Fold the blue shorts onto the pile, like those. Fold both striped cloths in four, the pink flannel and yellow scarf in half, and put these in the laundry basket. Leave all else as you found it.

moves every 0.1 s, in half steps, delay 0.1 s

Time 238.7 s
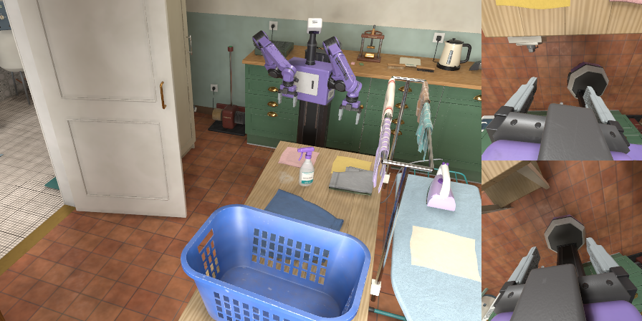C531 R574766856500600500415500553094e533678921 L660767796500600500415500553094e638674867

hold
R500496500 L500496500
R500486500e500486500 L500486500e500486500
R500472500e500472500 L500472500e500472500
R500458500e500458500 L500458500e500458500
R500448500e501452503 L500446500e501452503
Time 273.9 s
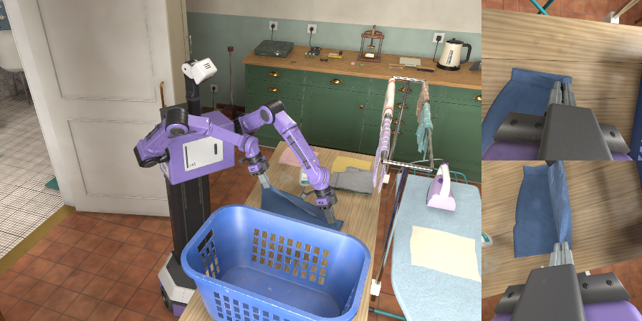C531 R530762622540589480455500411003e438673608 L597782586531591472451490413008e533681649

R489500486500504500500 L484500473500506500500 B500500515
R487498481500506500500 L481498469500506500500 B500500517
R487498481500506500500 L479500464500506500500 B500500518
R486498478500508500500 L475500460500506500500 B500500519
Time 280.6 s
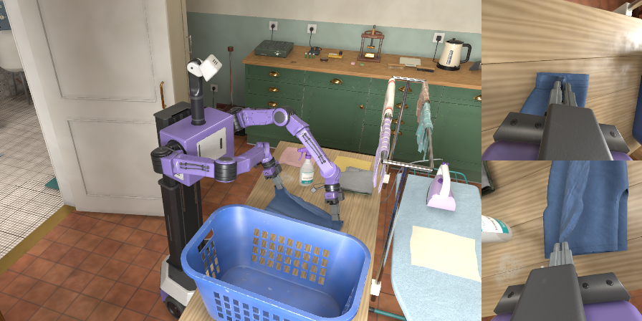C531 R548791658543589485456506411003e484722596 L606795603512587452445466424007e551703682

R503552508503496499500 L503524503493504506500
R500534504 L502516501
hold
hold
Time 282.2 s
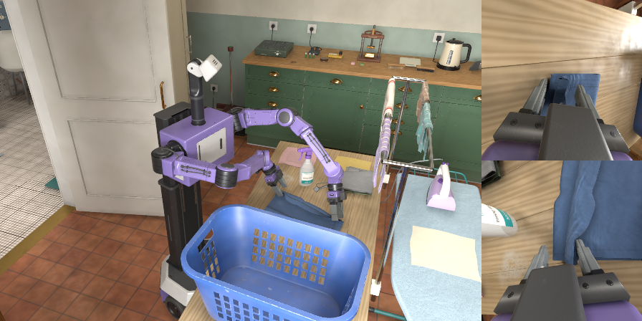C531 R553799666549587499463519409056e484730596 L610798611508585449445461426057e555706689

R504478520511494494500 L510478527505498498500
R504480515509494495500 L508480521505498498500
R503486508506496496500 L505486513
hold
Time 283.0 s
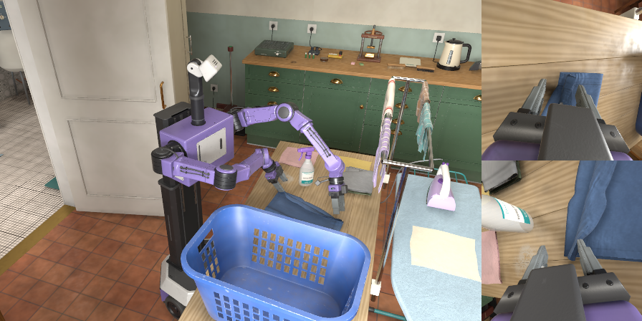C531 R553795669553585507468528409060e483729594 L612794616510587452446465424060e554701690

R460456468496502505500 L470476493514472504500
R456454467496502505500 L468476494514470504500
R459454466496504505500 L469478497515470505500
R460458466495504506500e480466467 L470484499515470507500
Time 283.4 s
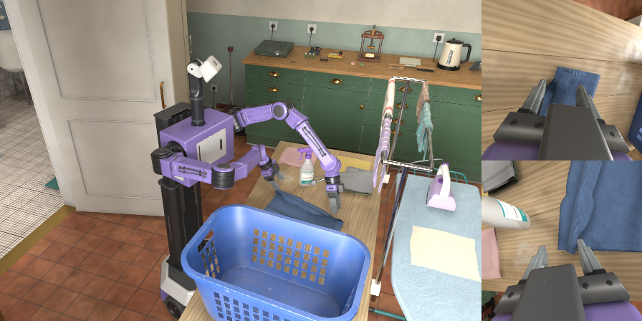C531 R546787664550586505466525409060e480722588 L607790614515591461461470413060e546693682

R460458466495504506500e479468468 L467486500515470507500
R459456464495504506500e479466473 L465488499515468507500
R460456462495504506500e476462471 L462494502513468506500
R461456460495504506500e474466470 L461496504512468508500
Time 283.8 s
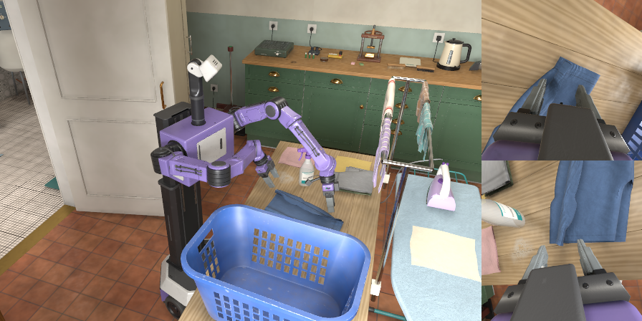C531 R539779658547588501463521409060e476716582 L601788614518595474481477405060e536689674

R462458458497502507500 L457500507510466511500
R460458457497502507500 L453502507508466512500
R461458456496502509500 L447504511508464512500
R459458455496504509500e461468469 L441506513508464512500e471484491
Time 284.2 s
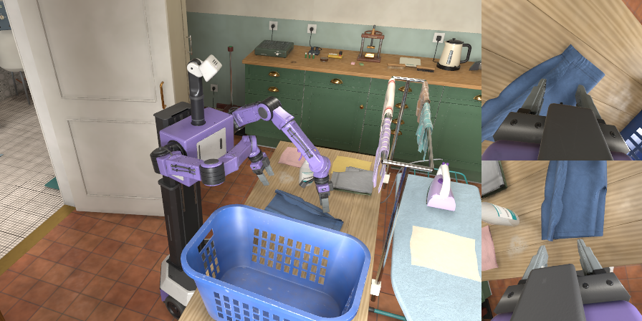C531 R531771650544590498461517409060e469709576 L593788616516597483504482402060e529687669

R460456453496504509500e458472467 L439506514508464512500e478484496
R459458450498502510500e456474467 L439508514507464514500e482484501
R461458451498502510500e453472467 L439510514507464514500e483488499
R460456448498502510500e450472470 L441512514507462514500e488490501
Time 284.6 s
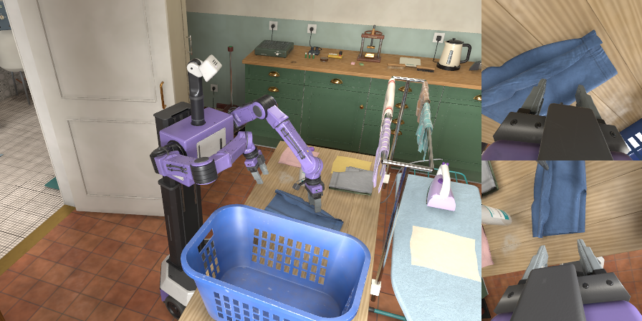C531 R524763641538592496459513410060e461705569 L581789618511599491529488405060e525684669

R460454448496504509500e449474472 L443512513507462514500e495494502
R460452448496504509500e446474473 L450512512507462514500e498496504
R460452448496504509500e446474475 L457514511508464512500e505502503
R460448444496502509500e442474478 L466520511508466512500e512506503
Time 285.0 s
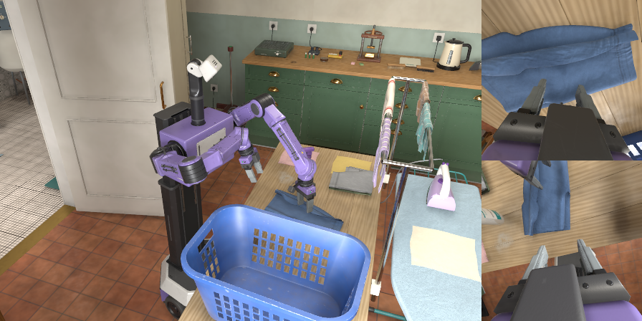C531 R516755631533594493456509411060e451700564 L571791620504600497552495415060e524683669

R457440441497502512500e435474479 L474532512505472509500e518510504
R455434435496502514500e433472482 L480546515503478503500e519514502
R459436441496504514500e440474488 L485550517500482500500
R467446452496504514500 L492544518500484500500
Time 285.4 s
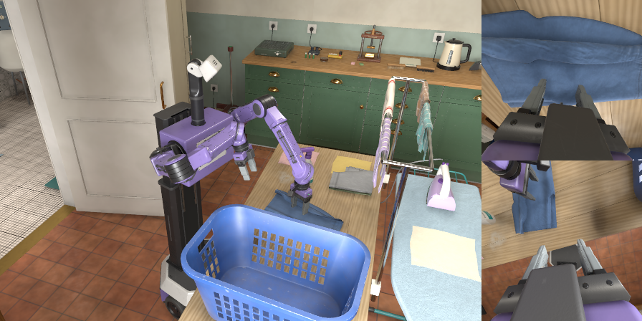C531 R508744620527596491455504411060e439695560 L566798623500600500566500425060e527686669

R480466471 L505528522
R491484485 L517514525500494500500
L531504534
R500500500499500502500 L540502538
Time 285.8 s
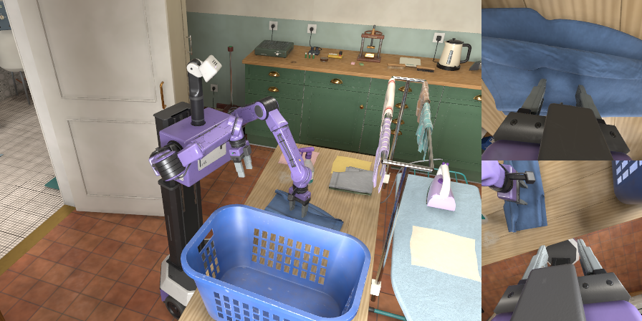C531 R504738615522597489453501411060e435693560 L567803627500600500571500429060e529687670

L542500542
L541500541
L539496540
L535494538500500500497
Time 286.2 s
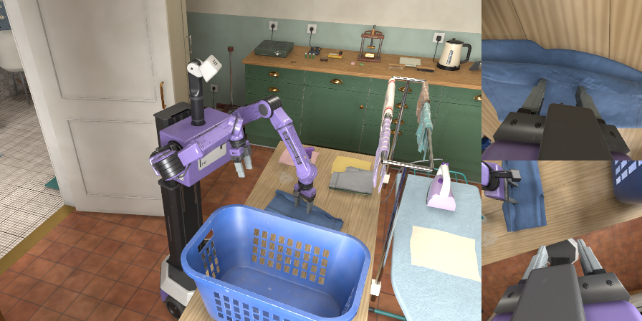C531 R504738615521597489454500411060e435693560 L575803635500600500571500430060e534686675

L529490529
L523486517500496500500
L517474506500492500500
L512460499500486500500
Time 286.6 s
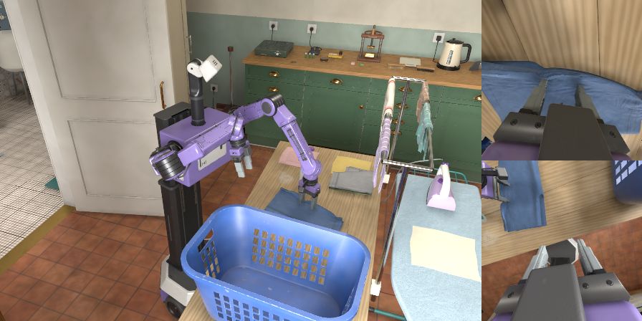C531 R504738615522597489454500411060e435693560 L580801640500600500572500430057e536685678

L509442495500484500500
L507434494500484500497
L504452495500490500497
L501478498
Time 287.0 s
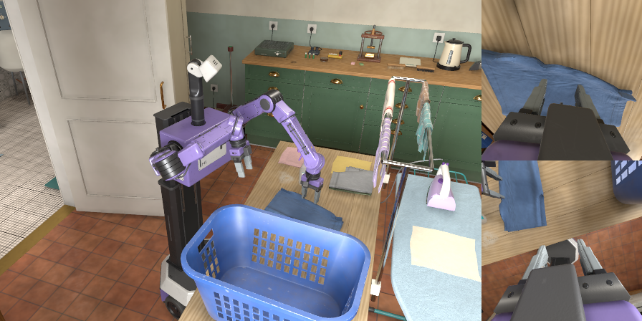C531 R504738615522597489453500411060e435693560 L582790639500600500578500438054e533680679

hold
L500500500
hold
hold
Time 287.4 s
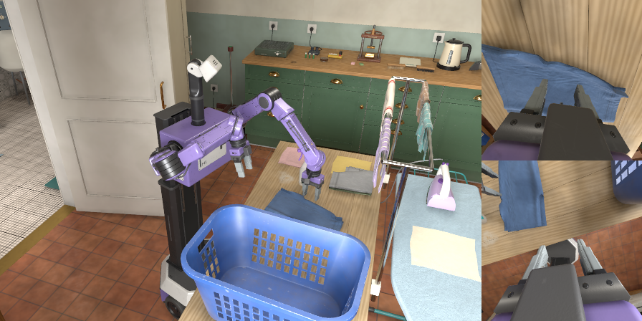C531 R504738615521597489454500411060e435693560 L582789639500600500579500438054e532680679

hold
B500500496
B500500485
B500500468
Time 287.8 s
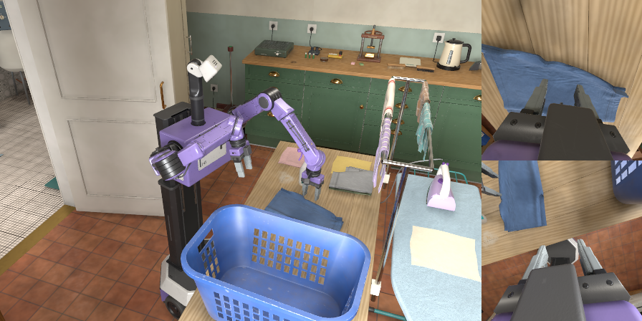C531 R504738615521597489453500412060e433693560 L582789638500600500578500438054e532680678

R497500497 L497500497 B500500452
L496498494 B500500440
B500500433
B500500432
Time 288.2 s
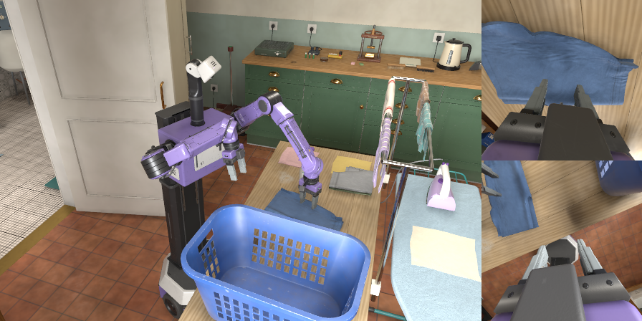C531 R493738605519597486440500420060e413693563 L574789616500600500568500427054e530680662

B500500436
B500500444
B500500455
B500500470
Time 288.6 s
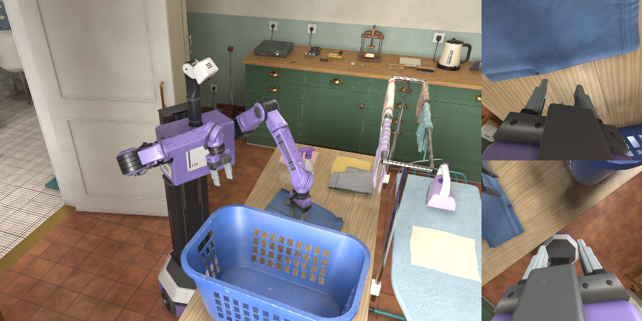C531 R478738597517597482426500432060e393693570 L559789593500600500553500415054e526680647

B500500487
R504500502 L505500504
hold
hold
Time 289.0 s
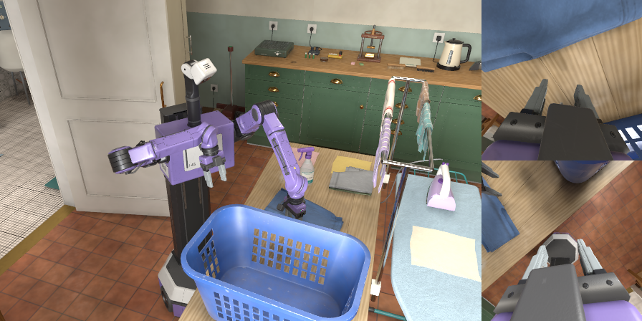C531 R475738596516597482424500435060e390693571 L556789588500600500550500413054e525680645

hold
L498500499
hold
hold
